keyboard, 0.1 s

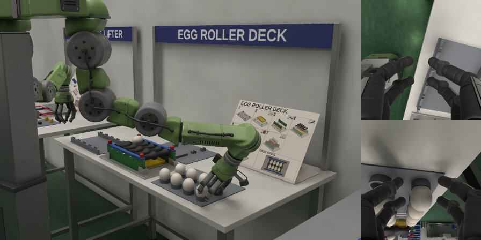R 105 539 1216, -42 86 31, -60 -1 -80, 53, tips 18 -34 147, 18 35 147, -18 34 147, -18 -34 146. L -595 445 1897, 0 100 0, 59 0 81, 22, tips 18 18 147, 18 -19 147, -18 -19 147, -18 19 146. Base. Camera 1434, 0 23 97, 100 0 0

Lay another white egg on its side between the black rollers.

R> a2 f5 w2 x1 L> x1
